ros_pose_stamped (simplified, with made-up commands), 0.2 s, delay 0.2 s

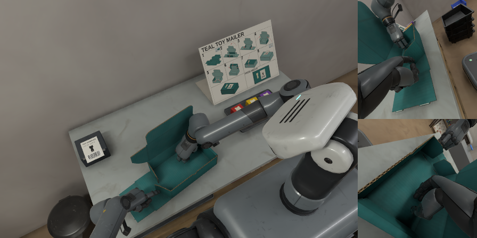R 514 -23 23, 26 -26 -93, -15 94 -31, 21, tips 16 27 123, 25 63 123, 6 66 125, -13 40 67. L 408 256 18, 4 -5 -100, -37 93 -7, 0, tips 34 -82 88, 32 -130 109, 6 -40 65, -13 -37 59. Base. Camera -31 251 1074, 56 -25 -79, -48 -87 -7
right_pose: {position: {x: 0.5136, y: -0.0230, z: 0.0235}, orientation: {x: -0.095, y: 0.978, z: -0.145, w: 0.120}}
right_gripper: {position: 0.0208}
right_thumb: {thumb_x: 0.0163, thumb_y: 0.0272, thumb_z: 0.1230}
right_index: {index_x: 0.0250, index_y: 0.0628, index_z: 0.1230}
right_middle: {middle_x: 0.0056, middle_y: 0.0662, middle_z: 0.1249}
right_ring: {ring_x: -0.0131, ring_y: 0.0401, ring_z: 0.0671}
left_pose: {position: {x: 0.4084, y: 0.2564, z: 0.0185}, orientation: {x: -0.188, y: 0.981, z: -0.031, w: 0.015}}
left_gripper: {position: 0.0000}
left_thumb: {thumb_x: 0.0337, thumb_y: -0.0819, thumb_z: 0.0878}
left_index: {index_x: 0.0318, index_y: -0.1304, index_z: 0.1092}
left_middle: {middle_x: 0.0056, middle_y: -0.0404, middle_z: 0.0647}
left_ring: {ring_x: -0.0130, ring_y: -0.0374, ring_z: 0.0590}
base: {forward: 0.0000, left: 0.0000, turn_left: 0.000}

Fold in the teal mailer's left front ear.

right_pose: {position: {x: 0.5146, y: -0.0263, z: 0.0073}, orientation: {x: -0.093, y: 0.977, z: -0.150, w: 0.118}}
right_gripper: {position: 0.0399}
right_thumb: {thumb_x: 0.0163, thumb_y: 0.0271, thumb_z: 0.1230}
right_index: {index_x: 0.0289, index_y: 0.1006, index_z: 0.1242}
right_middle: {middle_x: 0.0056, middle_y: 0.0661, middle_z: 0.1249}
right_ring: {ring_x: -0.0131, ring_y: 0.0395, ring_z: 0.0669}
left_pose: {position: {x: 0.4425, y: 0.2052, z: 0.0172}, orientation: {x: -0.096, y: 0.995, z: -0.030, w: 0.012}}
left_thumb: {thumb_x: 0.0337, thumb_y: -0.0818, thumb_z: 0.0878}
left_index: {index_x: 0.0318, index_y: -0.1314, index_z: 0.1092}
left_middle: {middle_x: 0.0056, middle_y: -0.0398, middle_z: 0.0655}
left_ring: {ring_x: -0.0127, ring_y: -0.0368, ring_z: 0.0596}
